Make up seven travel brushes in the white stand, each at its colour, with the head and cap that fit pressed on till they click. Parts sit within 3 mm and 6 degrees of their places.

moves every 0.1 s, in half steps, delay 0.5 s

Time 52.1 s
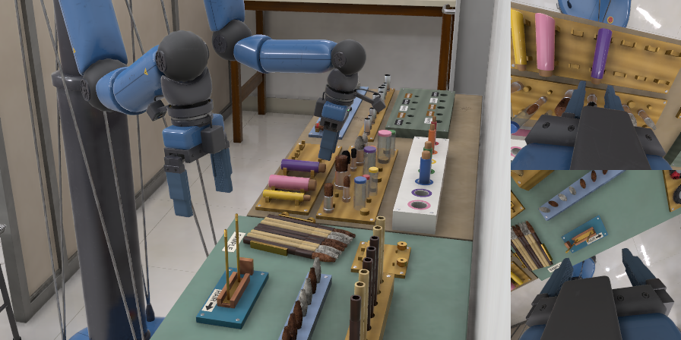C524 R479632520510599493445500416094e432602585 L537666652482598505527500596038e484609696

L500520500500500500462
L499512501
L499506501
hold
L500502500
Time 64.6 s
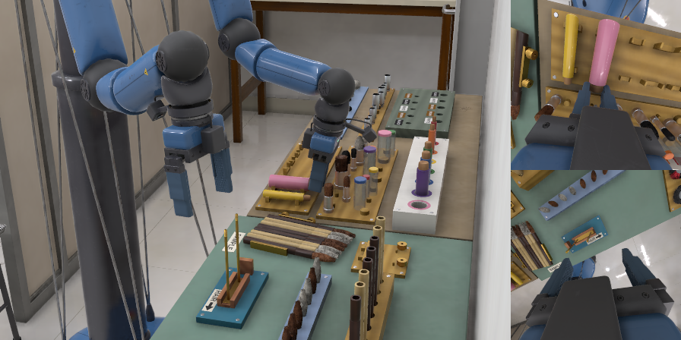C524 R479632520510599493446500416094e432602585 L530675627483599504527500596023e488606685

L524440484491500466500
L525440483491500466500
L529440482491500463500
L531440480491500463500
L531444480489500464500
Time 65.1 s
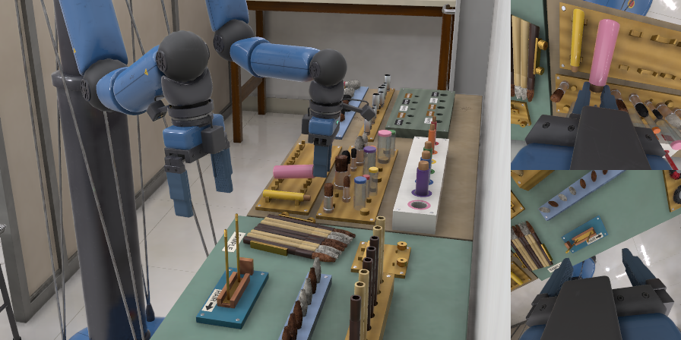C524 R479632520510599493446500416094e432602585 L533664625499600500527500596023e485607687

L535446476489500464500
L540450475491500463500
L545458473491500463500
L547464469489500464500
L553472466489500464500
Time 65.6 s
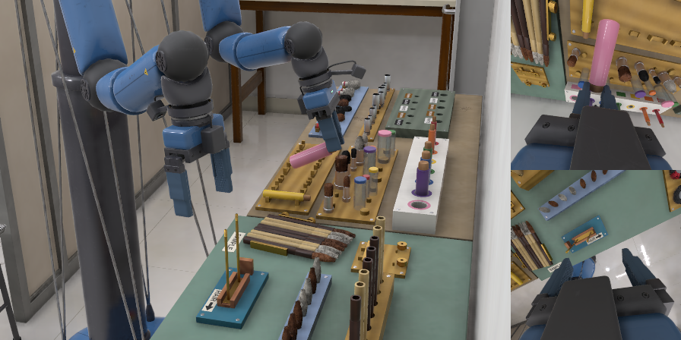C524 R479632520510599493446500416094e432602585 L541647620532594491527500596023e480608691

L554478465489500464500
L556486463489502464500
L557494465491500463500
L557500465491500463500
L556502463489500464500
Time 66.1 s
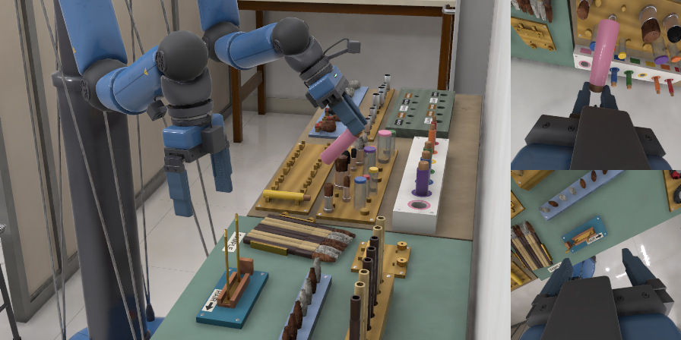C524 R479632520510599493446500416094e432602585 L553635612563576483526500596023e479609690

L556506463489500464500
L553512466489500464500
L541522474490500468500
L528530483494500476500
L516530491495502483500
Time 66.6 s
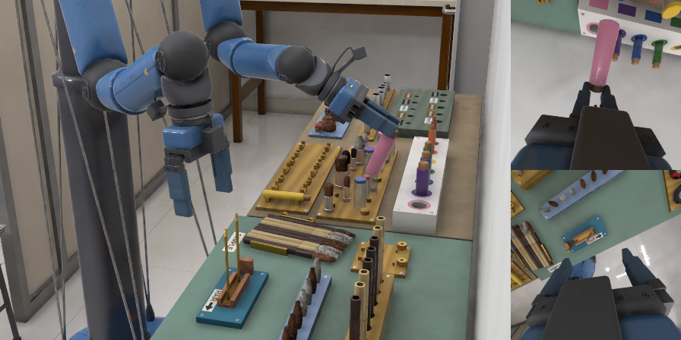C524 R479632520510599493445500416094e432602585 L569633602584548477527500596023e481607686

L507526496496502490500
L501520501
L500512500
L500508500
hold
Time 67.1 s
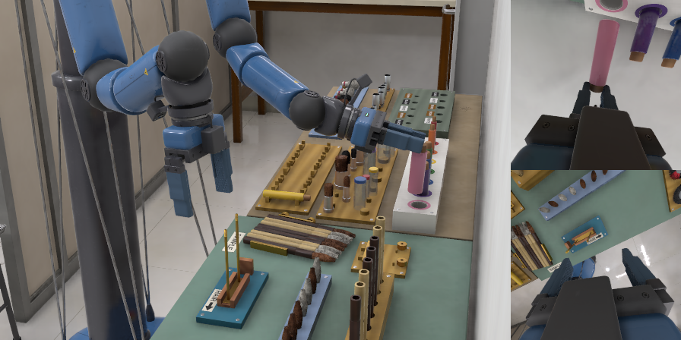C524 R479632520510599493446500416094e432602585 L580638594594520474527500596023e486604677

hold
hold
L500502503
L500506503499498499500
L500516500
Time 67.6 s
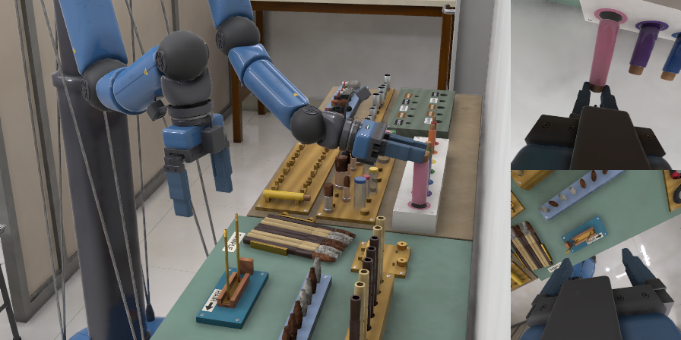C524 R479632520510599493446500416094e432602585 L580643594595517473527500596023e488602674

L499520499500500500500
L500514500
hold
hold
hold
L499516501
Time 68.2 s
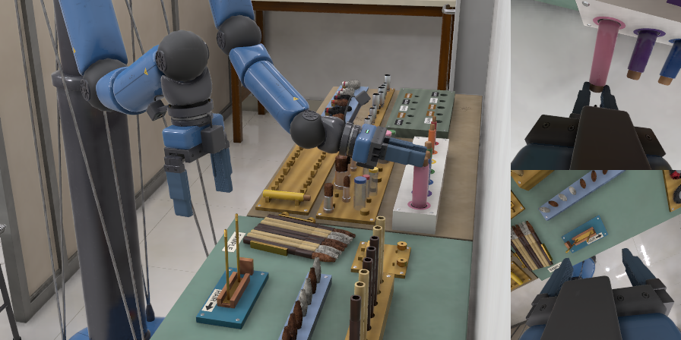C524 R479632520510599493446500416094e432602585 L581645594595517474526500596023e489602673

L500530500
L500528500
L500520500500500500510
L500510500
L500504500
hold
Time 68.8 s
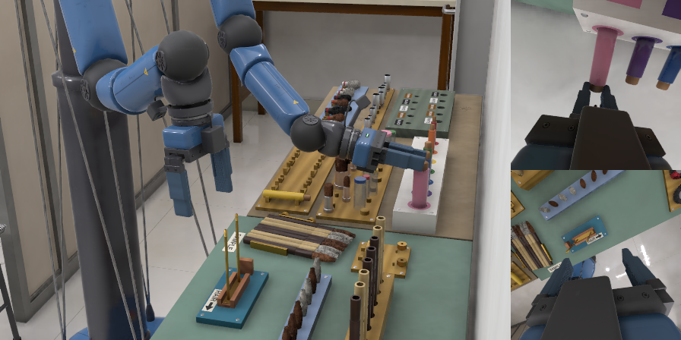C524 R479632520510599493446500416094e432602585 L581648594595517474527500596023e490601671

hold
hold
hold
hold
L490486504
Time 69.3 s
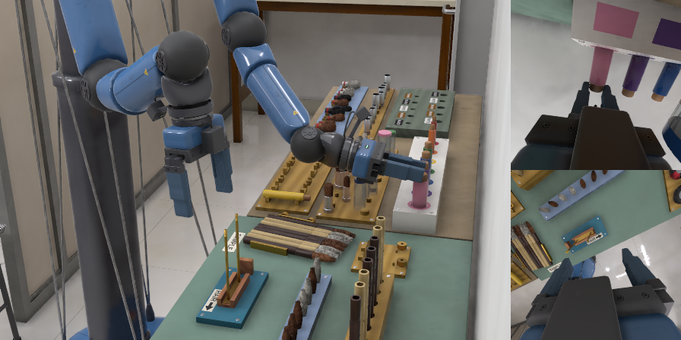C524 R479632520510599493446500416094e432602585 L581653594595516473527501596033e492598667

L475474509501500501500
L460472515502500509500
L449476519505500517500
L449488519507500526500
L455500516510500532500
L458508513511500536500
L458510513511500536500
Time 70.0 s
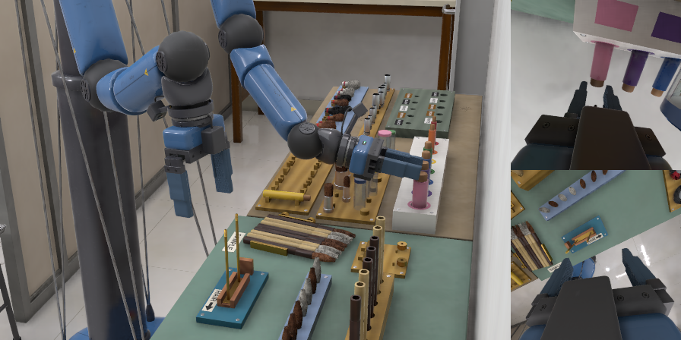C524 R479632520510599493446500416094e432602585 L578650595595517474527500596033e489601672

L457512515511500536500
L458514516509500537500
L455516516509500537500
L457516515511500536500
L458514516511500536500
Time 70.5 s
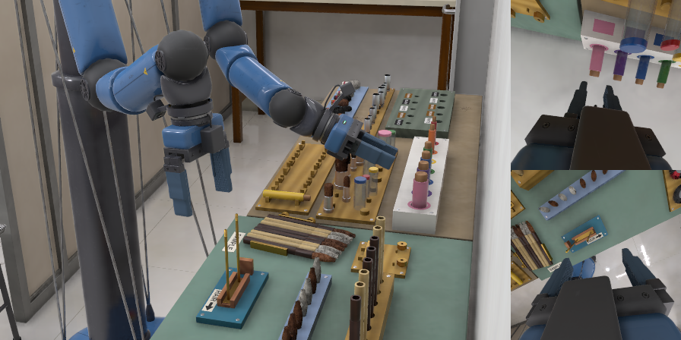C524 R479632520510599493446500416094e432602585 L565648599587543476526500596033e480607684

L461514516509500537500
L460516515511500539500
L458514516511500536500
L457514517511500536500
L458514516509500537500
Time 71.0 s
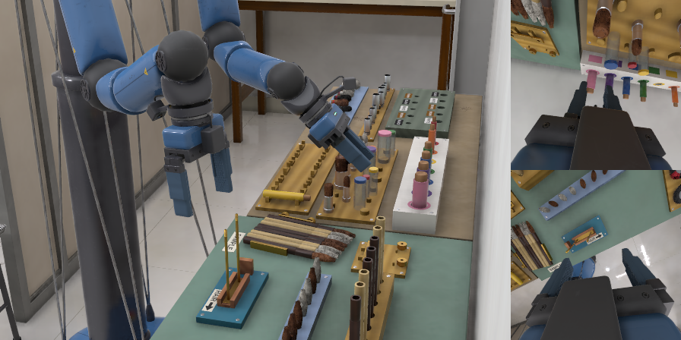C524 R479632520510599493446500416094e432602585 L553652604567572481527500596033e479608687

L460514515509500537500
L458516516511500536500
L459518518511500536500
L462516515511500536500
L467518514510500532500
